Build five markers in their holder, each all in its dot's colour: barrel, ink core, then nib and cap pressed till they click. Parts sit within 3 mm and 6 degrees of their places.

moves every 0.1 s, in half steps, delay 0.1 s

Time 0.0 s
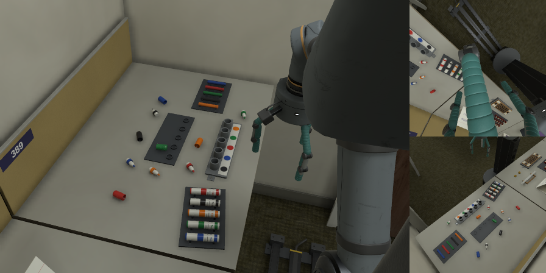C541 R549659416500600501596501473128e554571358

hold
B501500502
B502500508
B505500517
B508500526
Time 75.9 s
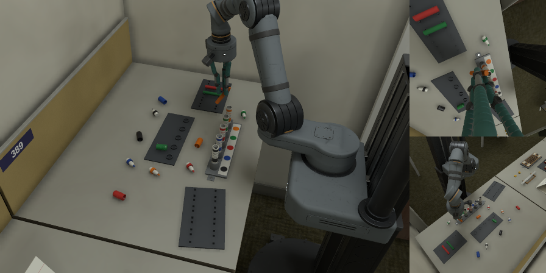C541 R521699543514599498598487512017e537602497

R511474458511500439500
R508482463512500442500
R506488471510500448500
R503498483507500465500
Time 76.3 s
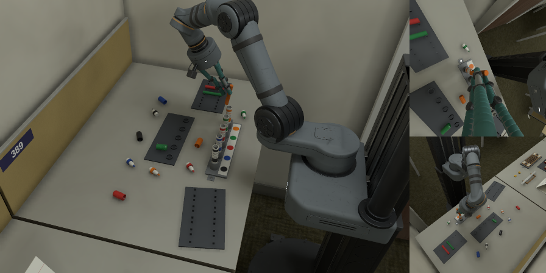C541 R523694534553585505584447510017e523607491

R502506492503500483500
hold
R503502499500500500500
R500500500
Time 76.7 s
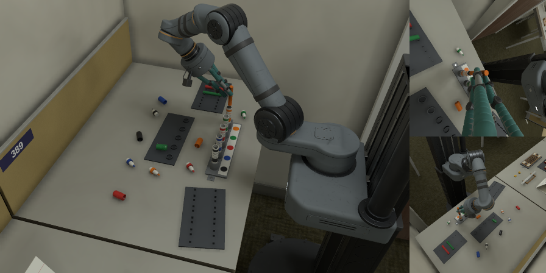C541 R523694533562578507577437509017e516611491

hold
hold
R500506500
R498512499
R498522499499500502500
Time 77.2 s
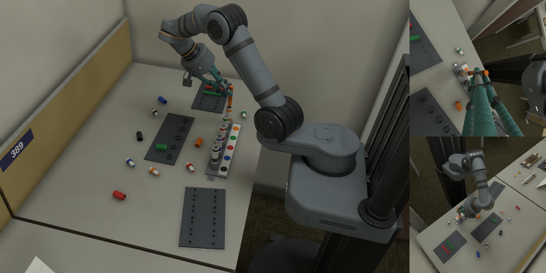C541 R523695533562578507577437509017e516611491

R500530500
R502540501
R500548500
R497546501
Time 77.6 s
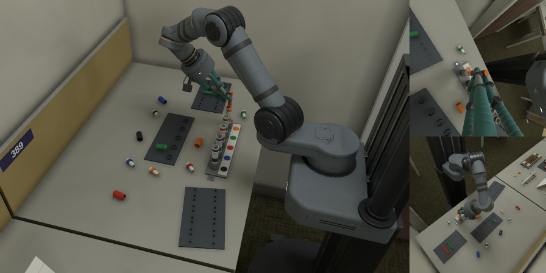C541 R523701533562578506578438509017e514614493

R498536499
R500520500
hold
hold
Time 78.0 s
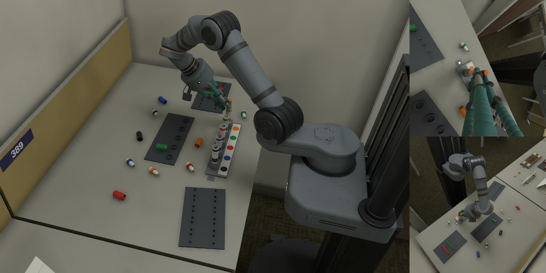C541 R523709533562578506578438509017e512617494

hold
R500500500500500500510
R500500500500500500509
hold
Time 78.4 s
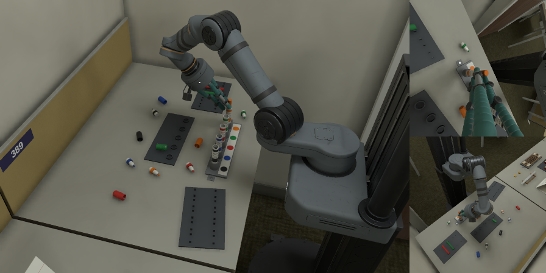C541 R523709533562578506578438509018e512617494

hold
R498498499
R489488498
R483478501499500502500
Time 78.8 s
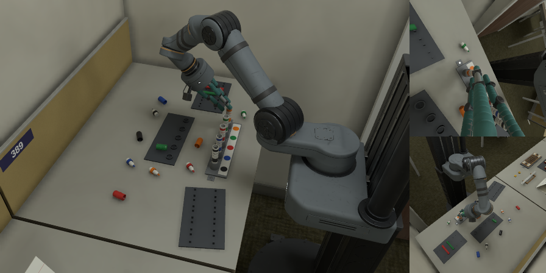C541 R523709533562578506578438509026e512617494

R486480512496502514500
R491486530493504531500
R503496553492506544500
R508506572490508552500e576480544
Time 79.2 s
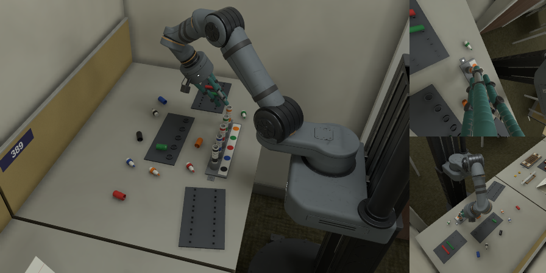C541 R520705535553585504584447509026e516614495

R510514583492508556500e581488551
R511518586495508558500
R515522584498510557500
R515526584501512557500
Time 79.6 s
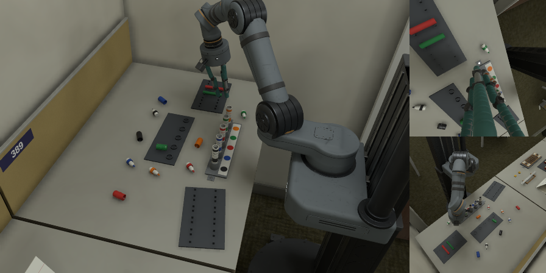C541 R522707552517599497598484506026e533611506

R515528584503514558500
R515530584505514557500
R518530583506516555500
R517530580506518555500
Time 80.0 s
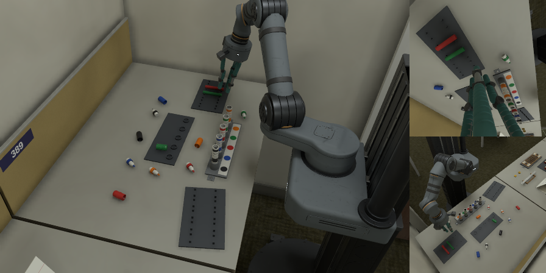C541 R525712570476597498597524497026e550614519

R515530579508518556500
R514532574511520556500
R510530565510520553500
R507526551510518548500
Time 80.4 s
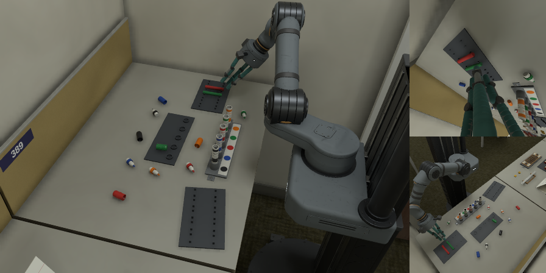C541 R529719586441581508580559488026e567625532

R501518533508512533500
R498512515504506516500
R495506504503502507500
hold
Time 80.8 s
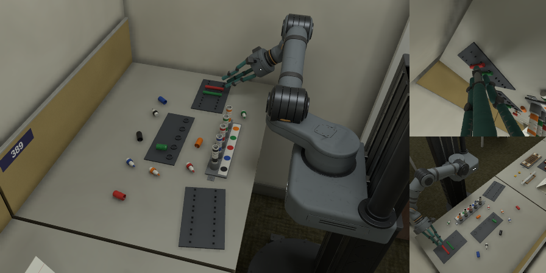C541 R530723594425564517562577485026e576637538

hold
hold
R483512501
R468522506500502500500
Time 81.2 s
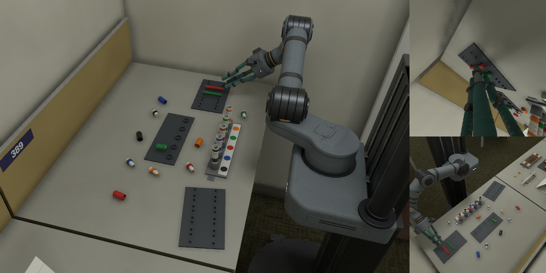C541 R530723594424563518561578486026e577637538

R462530509
R466528510
R477520507
R486512503500500500487
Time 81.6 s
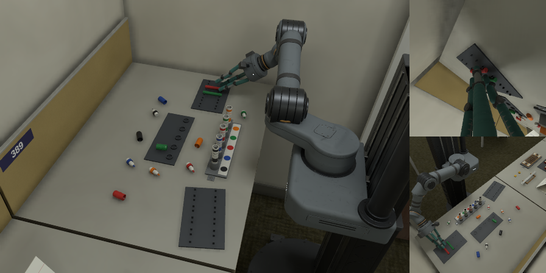C541 R523729595424563518561578485026e572642540

R493506500
hold
hold
hold
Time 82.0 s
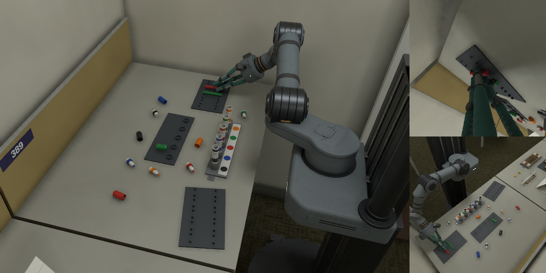C541 R521731596424563518561578485018e571643540

hold
R500496500
R500482500500500500506
R500468496499500497500
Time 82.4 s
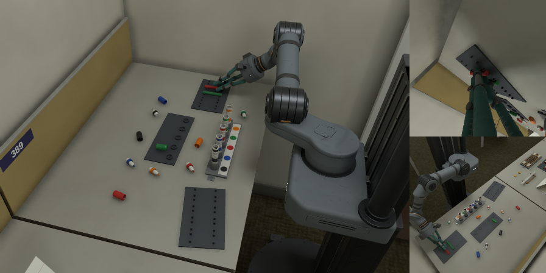C541 R521730596424563518561578485017e571643540

R498458476494494482500
R495456450487488467500
R492454420483484455500
R496452399482484449500
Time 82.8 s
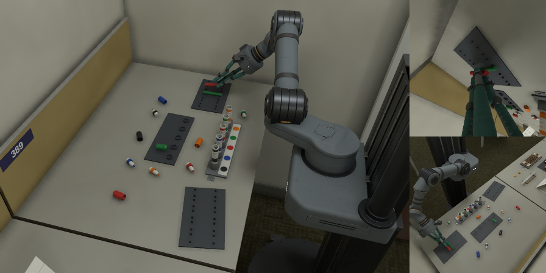C541 R520721589435575511573566484017e567632536

R496450387483486447500
R495452385483486447500
R493454381484488446500
R494456382484490446500
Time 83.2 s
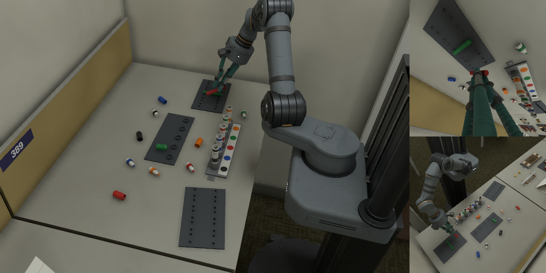C541 R518710565465594497593534486017e553613520

R495456380486492445500
R495458380489496442500
R494460379491498441500
R494462382496500441500
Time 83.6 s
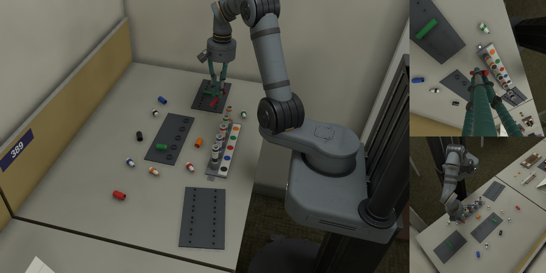C541 R516701540504599487599494489017e539604503

R498466384498502441500
R501470386501502440500
R503478402505502442500
R503486422506504448500
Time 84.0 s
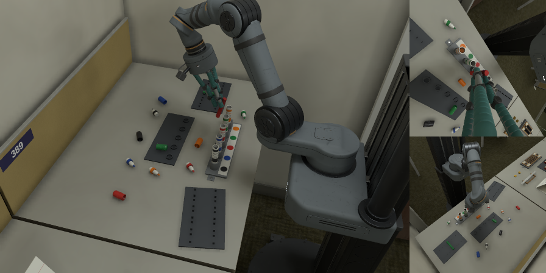C541 R516694515544589487588455488017e524604488

R502498454503504464500
R501506482500502484500
R504506498499500495500
hold
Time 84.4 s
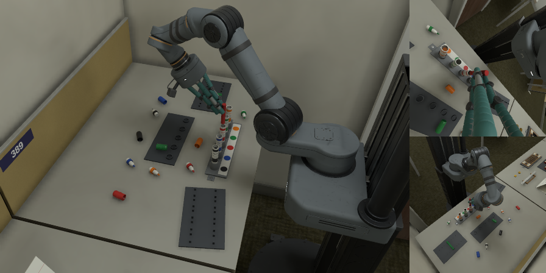C541 R516694507562578488576437485017e513610484

R498500499
hold
hold
R503506499
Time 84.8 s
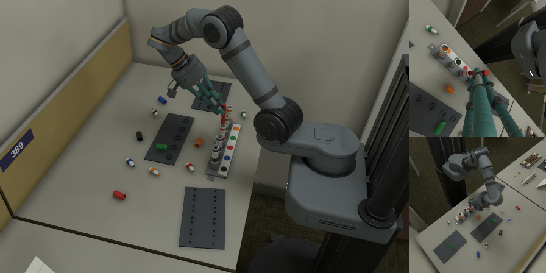C541 R516694507562578488576437485017e513610485

R503514499501500503500
R502524501
R502530501
R500540500
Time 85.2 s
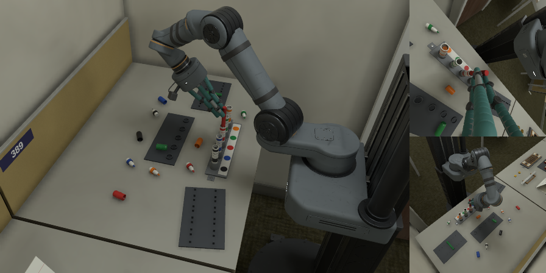C541 R517698507561578488577438485017e512611485

R500546500
R500544500
R497534501
R499520502
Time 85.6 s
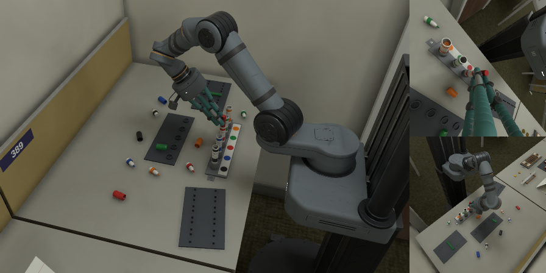C541 R517707507561578488577437485017e510615487

R500506500
hold
hold
hold
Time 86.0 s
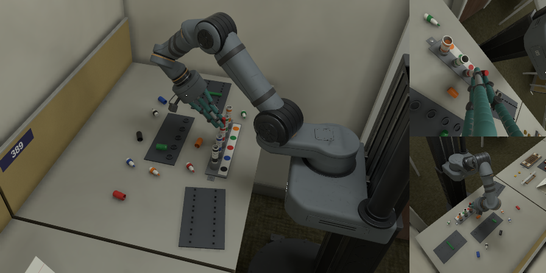C541 R516709507561578488577438485017e509616487

R500500500500500500510
hold
hold
hold
R497498501
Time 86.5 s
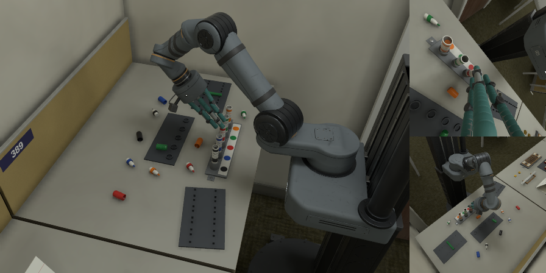C541 R516709507561579488577438485027e509616487

R490488501
R484478507499500502500
R483480525497500517500
R489488545493498535500
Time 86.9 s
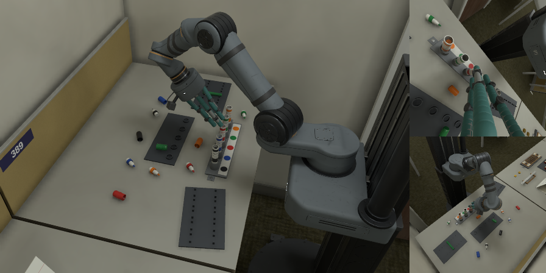C541 R515706508560579488577438485027e509615487

R499500572490498548500
R504508594490500555497e579476548
R507516605494500560500e584482555
R509518606499500560500
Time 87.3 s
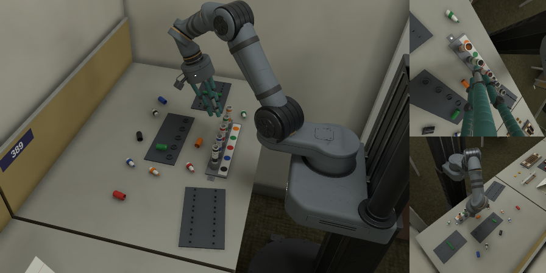C541 R514706522533593484593465489026e522609494

R516520605503502560500
R519524605506504560500
R522528602511506558500
R525530602514508555500
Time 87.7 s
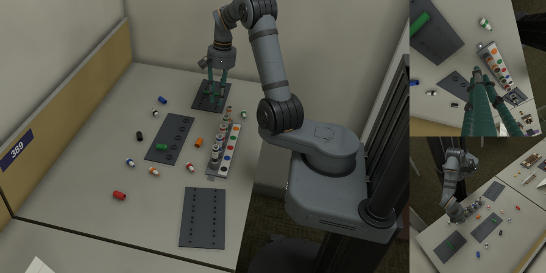C541 R517710544491598485599507488024e540608507

R527530598516512552500
R526530595518514551500
R525530590518514551500
R523530586519514549500
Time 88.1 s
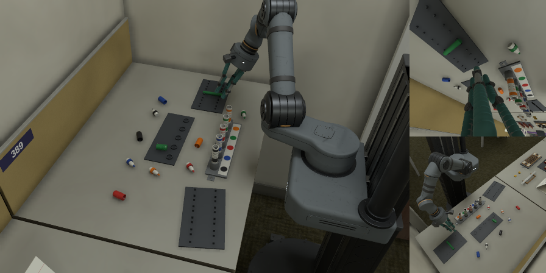C541 R523716565455589497588545484024e557614521

R517528576520516547500
R512526561520516545500
R504518535515510530500
R498510515508506514500
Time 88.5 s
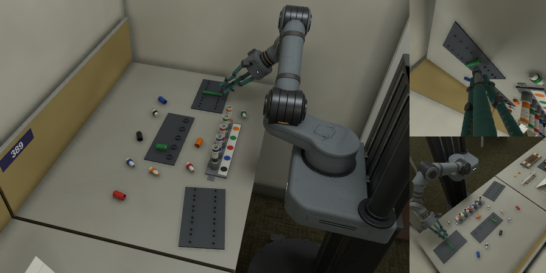C541 R527722581428568514566573484024e573628532

R492504502
hold
hold
hold
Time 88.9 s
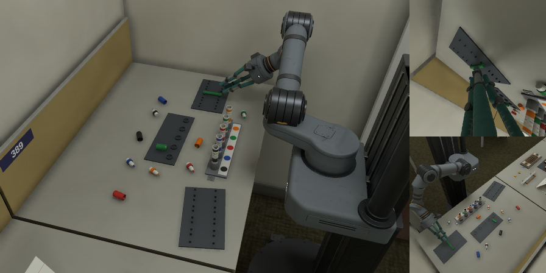C541 R527723583425563518562577485024e575632533

hold
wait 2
R498502499
hold
hold
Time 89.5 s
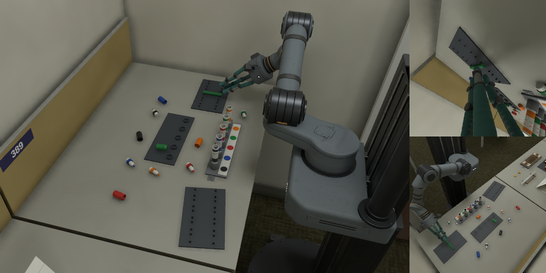C541 R527724583425563518562577485024e574632533

hold
R485512505
R470526507
R462532509
R464528509
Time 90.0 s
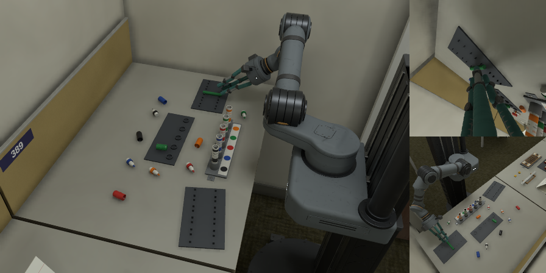C541 R524726584425563518562577485024e572634534

R475520506
R486512503502502501490
hold
hold
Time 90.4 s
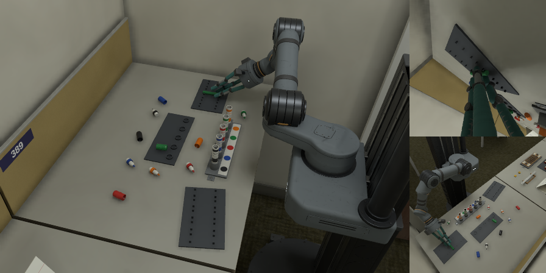C541 R519730586425563519561578485023e569638535

hold
hold
hold
R498500499
R498486499498500499506
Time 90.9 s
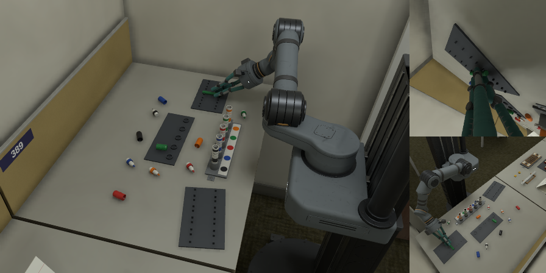C541 R518731586424563519561578485017e569638535

R499468497497498498500
R501456482492492486500
R504456463484488472500
R505454442479486462500
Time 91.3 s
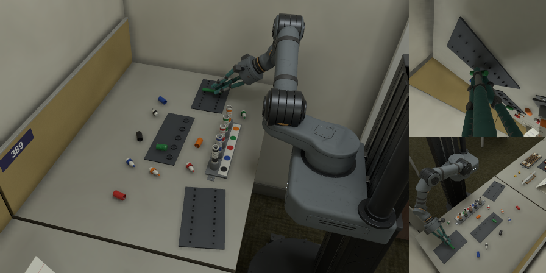C541 R518725584427566516564575485017e568632533

R507452427478486456500
R507450418477486453500
R507452415476488451500
R507454415475492448500
